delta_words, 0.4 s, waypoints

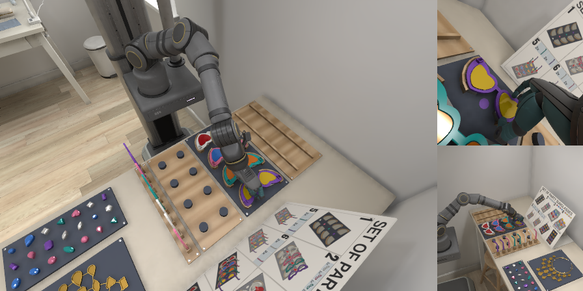R 85 594 246, 0 100 0, 61 0 -79, 30, tips 13 10 92, 13 68 92, 5 37 54. Base. Camera 1434, -1 82 57, 100 2 0

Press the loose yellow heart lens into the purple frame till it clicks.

R left 18 up 22 away 21 tipaway 6 cw 1 tipleft 5 open 15t499490510i500511510m500500507 B500500500
